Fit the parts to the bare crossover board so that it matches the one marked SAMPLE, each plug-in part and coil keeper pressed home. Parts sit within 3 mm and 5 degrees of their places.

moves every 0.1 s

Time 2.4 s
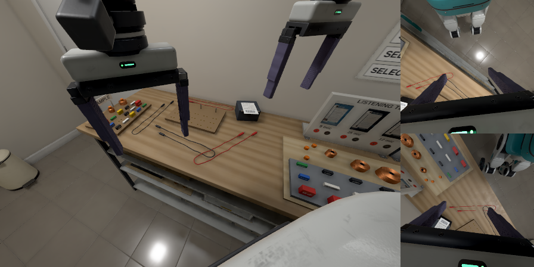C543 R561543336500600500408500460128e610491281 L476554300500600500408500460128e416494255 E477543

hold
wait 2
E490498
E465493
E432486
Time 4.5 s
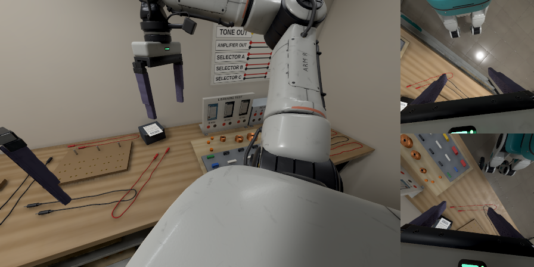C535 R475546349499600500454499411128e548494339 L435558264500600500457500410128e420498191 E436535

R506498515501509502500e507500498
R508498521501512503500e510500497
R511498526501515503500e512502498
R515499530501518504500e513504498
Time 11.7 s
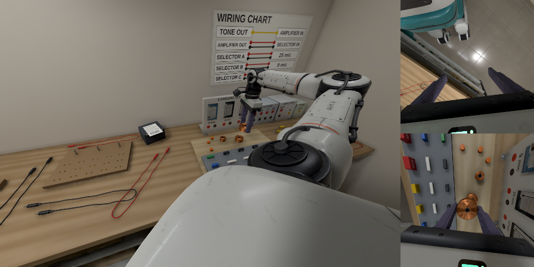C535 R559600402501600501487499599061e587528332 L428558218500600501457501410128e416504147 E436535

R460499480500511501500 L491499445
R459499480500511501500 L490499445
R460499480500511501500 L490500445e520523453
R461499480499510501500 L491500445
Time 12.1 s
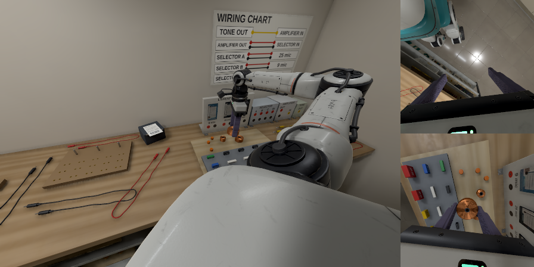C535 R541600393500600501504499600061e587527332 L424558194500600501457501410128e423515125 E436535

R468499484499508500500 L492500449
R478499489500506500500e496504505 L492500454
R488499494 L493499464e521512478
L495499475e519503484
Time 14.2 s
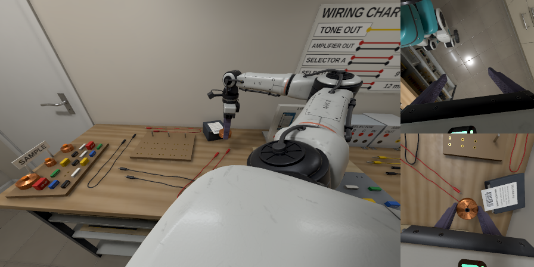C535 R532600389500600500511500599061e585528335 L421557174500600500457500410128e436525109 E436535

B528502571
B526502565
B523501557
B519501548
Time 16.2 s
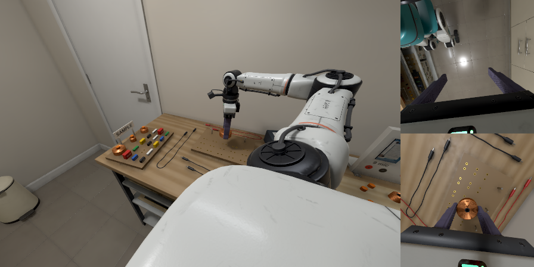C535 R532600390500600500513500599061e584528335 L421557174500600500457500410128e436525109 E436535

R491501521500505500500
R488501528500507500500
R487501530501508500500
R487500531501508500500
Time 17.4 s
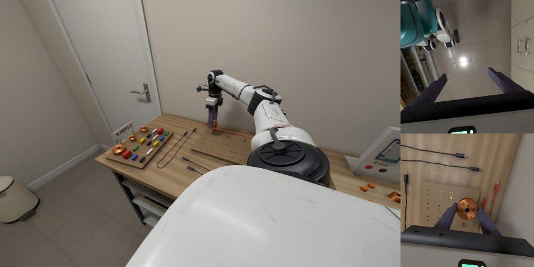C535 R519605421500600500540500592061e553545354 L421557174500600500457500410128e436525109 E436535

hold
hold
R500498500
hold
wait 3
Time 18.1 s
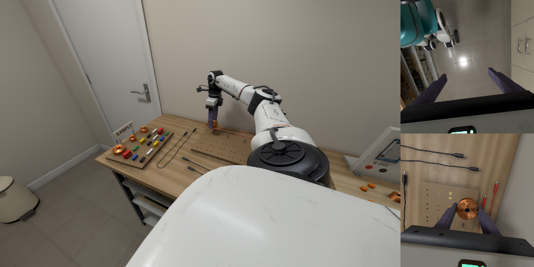C535 R519605421500600500541500591061e553545354 L421557174500600500457500410128e436525109 E436535

R500507498
R500515497
R500513498
R500507499
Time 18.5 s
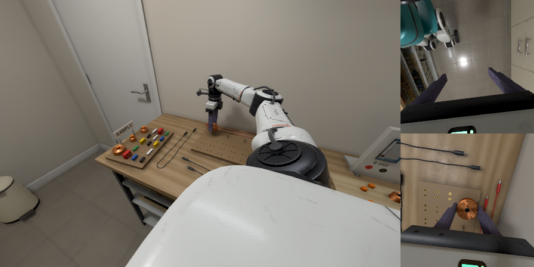C535 R519610420500600501541500591061e554545353 L421557174500600500457500410128e436525109 E436535

R500504499
R500503500
R500504500
R500504500
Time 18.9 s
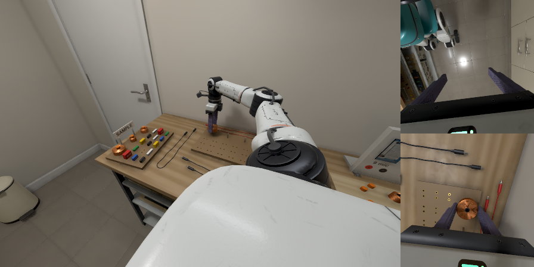C535 R519613420500600500541500591061e554545354 L421557174500600500457500410128e436525109 E436535

R500502499
hold
hold
R500498500499500500500
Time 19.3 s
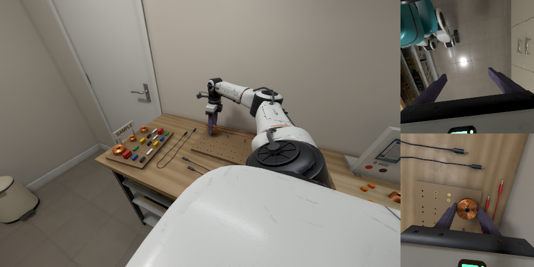C535 R519614420500600501541499591061e555545353 L421557174500600500457500410128e436525109 E436535

hold
R500503500
R500513500
R500516499
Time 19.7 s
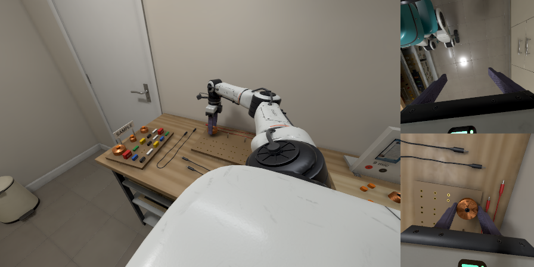C535 R519616420500600500540500591061e554546354 L421557174500600500457500410128e436525109 E436535

R500510500
R500503500
hold
R500499499
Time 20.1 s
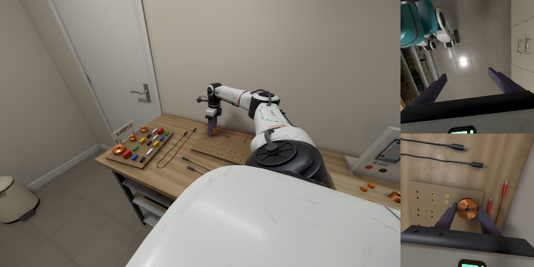C535 R519620420500600500540500591061e553547354 L421557174500600500457500410128e436525109 E436535

hold
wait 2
R500500500500500500510
hold
hold
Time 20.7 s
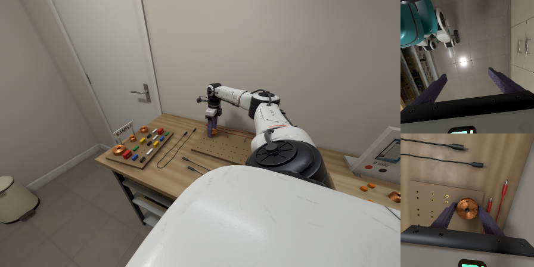C535 R519620420500600500541500591071e554547354 L421558174500600500457500410128e436525109 E436535

hold
hold
hold
R500493500
R501485499
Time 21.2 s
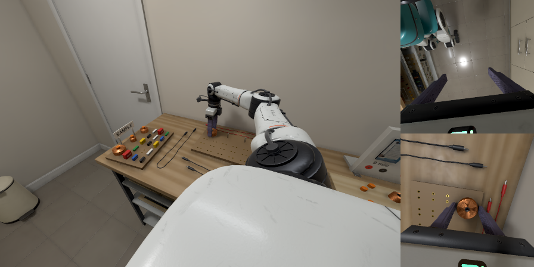C535 R519618420500600500540500591071e554547354 L421558174500600500457500410128e436525109 E436535

R502475498
R505467495500499500481
R514467486500497500500
R523472477500496500500
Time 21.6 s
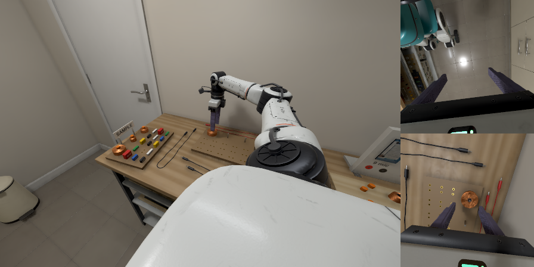C535 R523604416500600501538499593071e560542352 L421558174500600500457500410128e436525109 E436535

R529482471500495500500
R531491468499495500500e541475474
R532497466499495500500e538481473
R533500465499494500500e535480470
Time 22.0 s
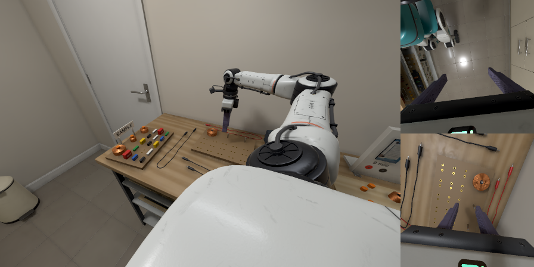C535 R537600402500600501530499595052e578531341 L421558174500600500457500410128e436525109 E436535

R533501465499494500500e532481468
R533500466499494500500e529485467
R532500467499494501500e526488467
R531500468499495500500e523489466
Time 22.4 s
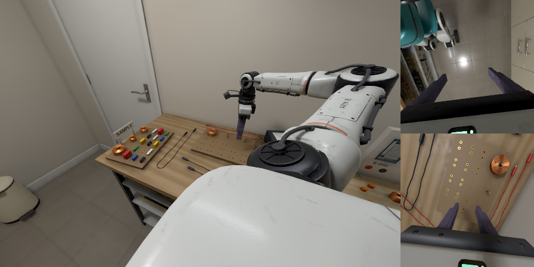C535 R551601387500600501521499598052e591524326 L421558174500600500457500410128e436525109 E436535

R524500474499496500500e517494473
R517500482499497500500
R509500491
hold
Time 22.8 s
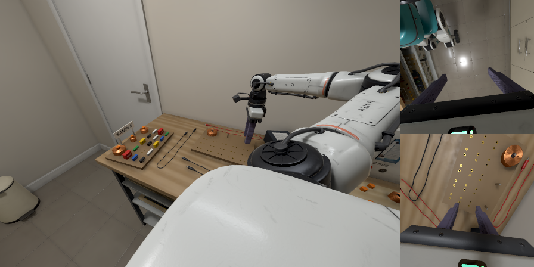C535 R558601381500600501518499598052e597522317 L421558174500600500457500410128e436525109 E436535

hold
hold
hold
B500500499
B500500492
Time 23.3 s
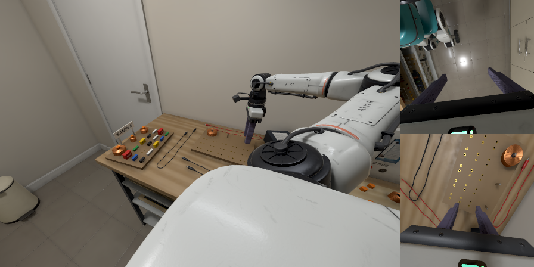C535 R558601381500600500518500598052e597522317 L421558174500600500457500410128e436525109 E436535

B500500478
R501500500 B499500463
R502501500 L500500501 B499500450
B499500440
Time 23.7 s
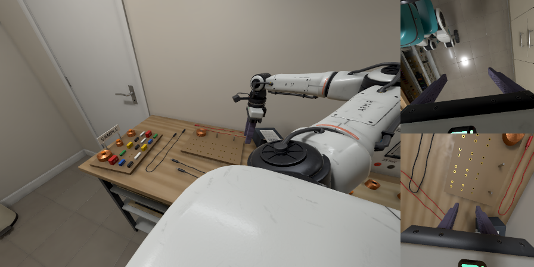C535 R558601381500600500518500598052e597522317 L421558174500600500457500410128e436525109 E436535

R501500500 B499500433
L500500501 B499500430
B499500431
B498500435
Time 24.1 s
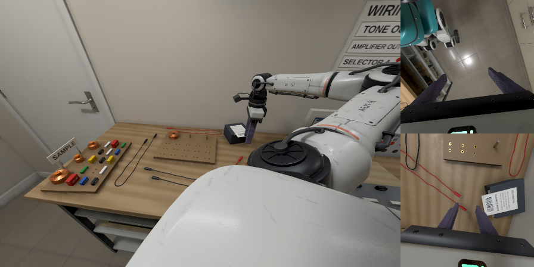C535 R558601381500600500518500598052e597522317 L421558174500600500457500410128e436524109 E436535

B498500442
L500500499 B499500453
B500500467
R498500500 B500500482
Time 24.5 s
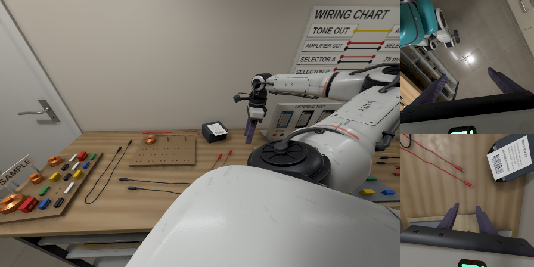C535 R558601381500600500518500598052e597522317 L421558174500600500457500410128e436524109 E436535

L500500499 B500500492
R499500500 B500500492
B500500489
B500500492
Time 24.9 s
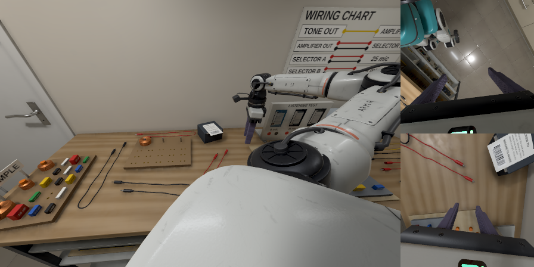C535 R558601381500600500518500598052e597522317 L421558174500600500457500410128e436525109 E436535

hold
hold
R507500500500499500500
R515501501500498500500
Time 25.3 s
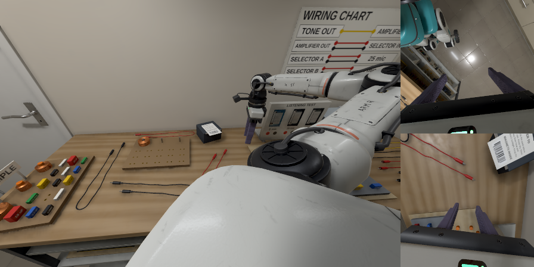C535 R559601381500600500517500598052e597522317 L421558174500600500457500410128e436525109 E436535

R526502503500497500500
R534503504500496500500
R540502504500496500500
R543502504500495500500
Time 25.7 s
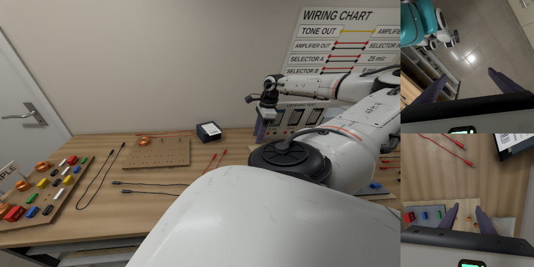C535 R573602382500600500512500599052e599522313 L421558174500600500457500410128e436525109 E436535

R544502504500495500500e506507491
R544503504500495499500e505508493
R544504504500495499500
R543505504500495499500
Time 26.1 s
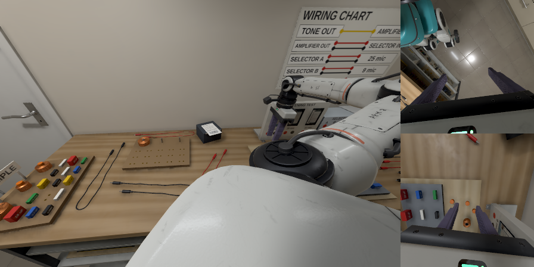C535 R592603384499600500504500600052e601525310 L421558174500600500457500410128e436525109 E436535

R543507504500495499500
R541510504500495500500
R535515504500495500500
R528518504501496499500
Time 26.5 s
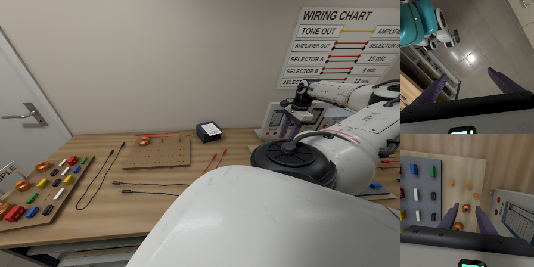C535 R610608386499600499497500600052e601530312 L421558174500600500457500410128e436525109 E436535

R518516502501497499500
R508512501500498499500
R503508501
R501505500
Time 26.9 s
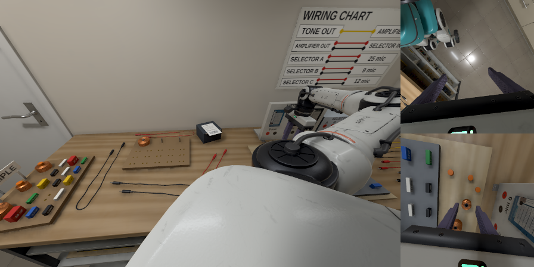C535 R615614387500600500493500600052e601533314 L421558174500600500457500410128e436525109 E436535

hold
hold
R500500500
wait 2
R499507500
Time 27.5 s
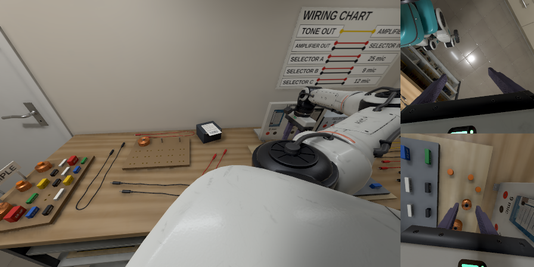C535 R615614386500600500494500600052e601533314 L421558174500600500457500410128e436525109 E436535

R499514499
R499517499e501509500
R499515499e501509498
R500511499e501508498
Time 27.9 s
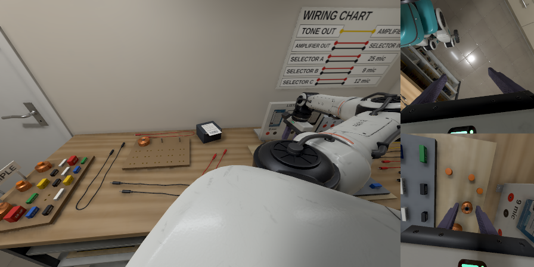C535 R615621386500600500494500600052e601536314 L421558174500600500457500410128e436525109 E436535

R500506499e500503501
hold
R500500500
hold
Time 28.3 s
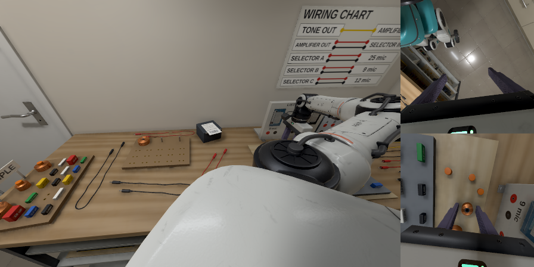C535 R615621386500600500494500600052e601536314 L421557174500600500457500410128e436524109 E436535

R500501500500500500460
R500500500500500500460
R500500500500499500460
R500500500500500500462
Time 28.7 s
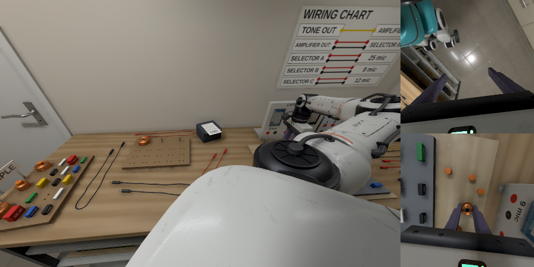C535 R615621386500600500493500600033e601536314 L421557174500600500457500410128e436524109 E436535

hold
R500500500500500500500
hold
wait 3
R500493500
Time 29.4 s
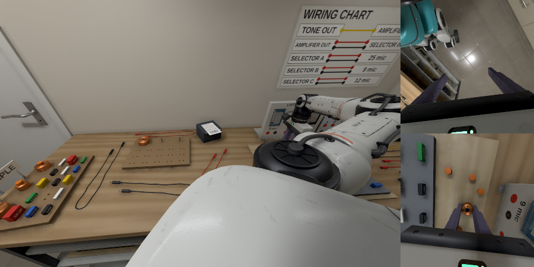C535 R615621386500600500493500600032e601536314 L421557174500600500457500410128e436524109 E436535

R499485500
R497474500
R493466501
R482462501
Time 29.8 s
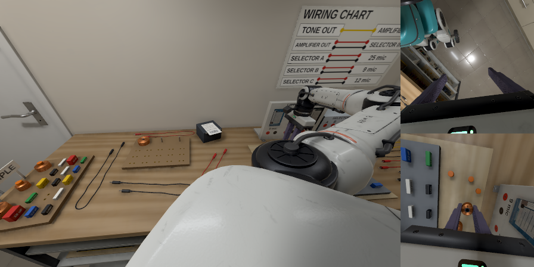C535 R613611386500600500493500600032e601531313 L421557174500600500457500410128e436524109 E436535

R469465502e499483497
R459475503e499489499
R452487504
R448495505
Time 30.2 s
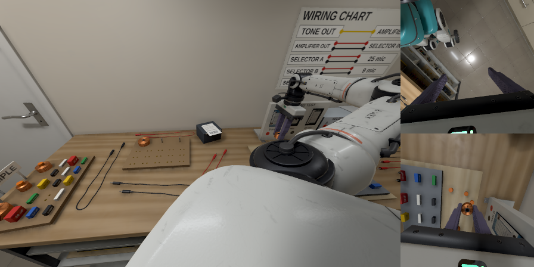C535 R596601387501600500493500600032e600526312 L421558174500600500457500410128e436525109 E436535

R448499505
R448500504
R448500504e492501514
R448500504
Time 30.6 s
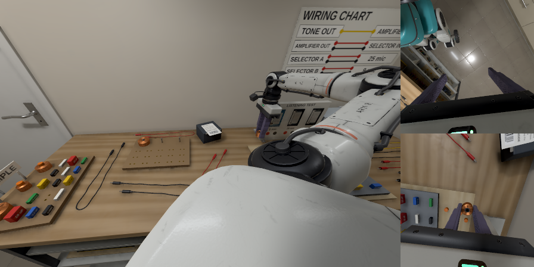C535 R573600389500600500493500600032e597524318 L421558174500600500457500410128e436525109 E436535

R448500505
R448499505
R448499504
R448500504e483510524
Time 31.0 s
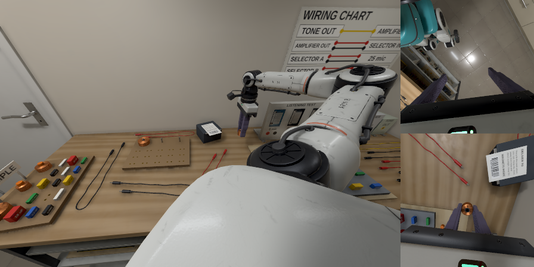C535 R550600391500600500493500600032e590524328 L421558174500600500457500410128e436525109 E436535

R448500505
R448500505
R448500504
R449500504
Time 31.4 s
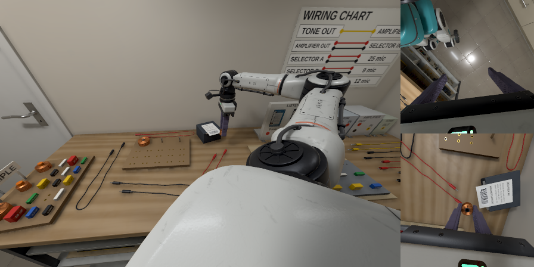C535 R527600392500600500493500600032e580530339 L421558174500600500457500410128e436525109 E436535

R449499505
R448500505
R448500504
R448500504
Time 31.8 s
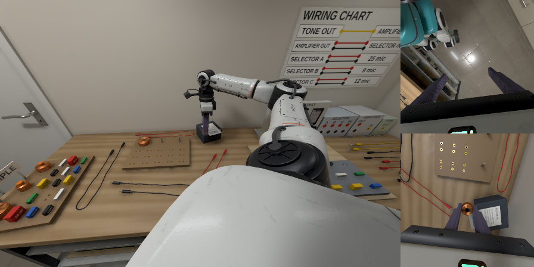C535 R504600394500600500493500600032e564539350 L421558174500600500457500410128e436525109 E436535

R448499505
R448499505
R448500504e450515510
R448500504e450508506
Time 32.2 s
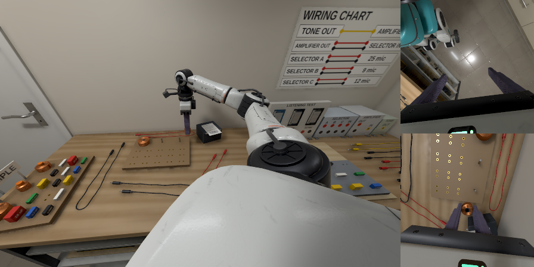C535 R481600396500600499493501600032e542548356 L421558174500600500457500410128e436525109 E436535

R448500505
R448501505
R450504505
R457507504
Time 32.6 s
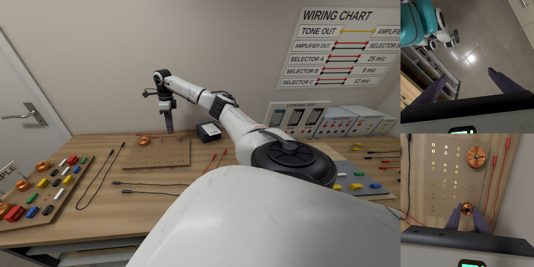C535 R458601398500600499493501600032e518549355 L421558174500600500457500410128e436525109 E436535

R466509503
R479510503
R489510502
R495508501
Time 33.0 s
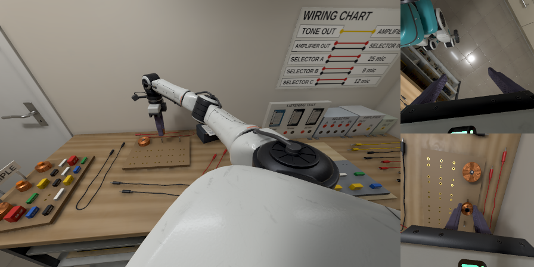C535 R448605399500600500493500600032e506549352 L421558174500600500457500410128e436525109 E436535

R499505500
hold
R500500500
hold
hold
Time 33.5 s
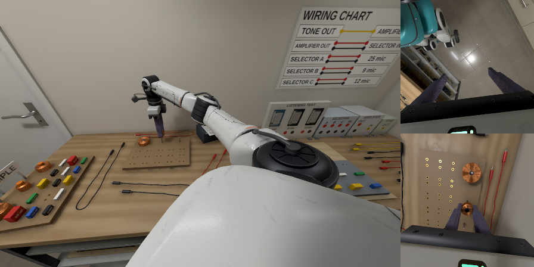C535 R447607399500600500493500600032e505549352 L421558174500600500457500410128e436525109 E436535

hold
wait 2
R498507500
R496513500
R497512500
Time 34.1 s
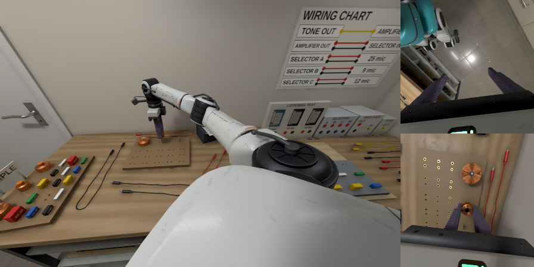C535 R446610399500600500493500600032e504550351 L421558174500600500457500410128e436525109 E436535

R499507500
R500504500
R500504500
R500506500
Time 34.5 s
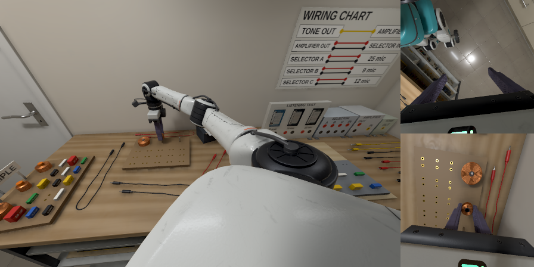C535 R446612399500600500493500600032e504551351 L421558174500600500457500410128e436525109 E436535

R500506500
hold
R500500500
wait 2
R500509500
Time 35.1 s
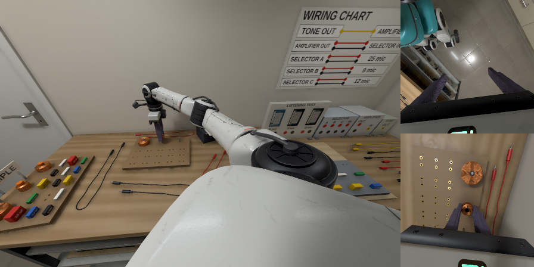C535 R446614399500600500493500600032e504552351 L421558174500600500457500410128e436525109 E436535

R500518500
R500516500
R500508500
R500502500
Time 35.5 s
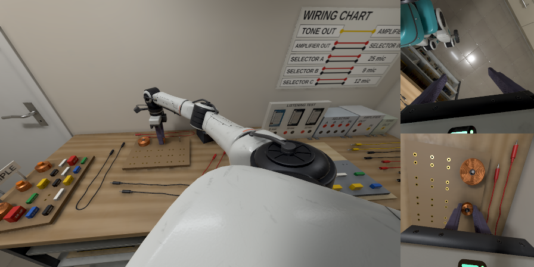C535 R446620399500600500493500600032e504554351 L421558174500600500457500410128e436525109 E436535

hold
R500500500
hold
R500500500500500500510
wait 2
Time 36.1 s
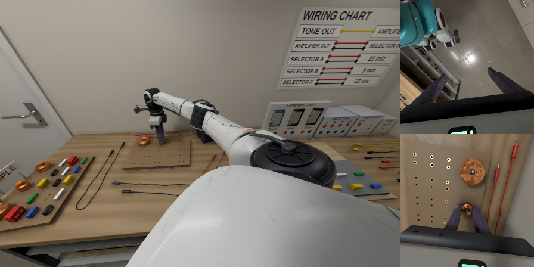C535 R446620399500600500493500600042e504554351 L421558174500600500457500410128e436525109 E436535

hold
hold
hold
R500494500
R501485500
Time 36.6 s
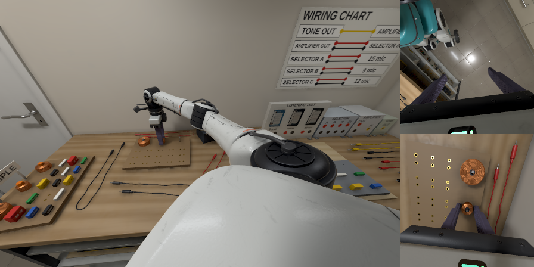C535 R446618399500600500493500600042e504554351 L421558174500600500457500410128e436525109 E436535

R503474499
R508467499500500500524
R522467498
R538473496
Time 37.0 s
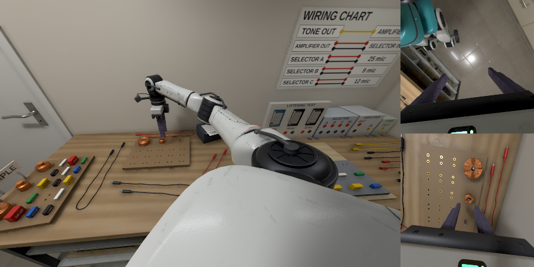C535 R453604398500600501493499600053e511550354 L421558174500600500457500410128e436525109 E436535

R548483495
R552492495
R553498494
R554500494
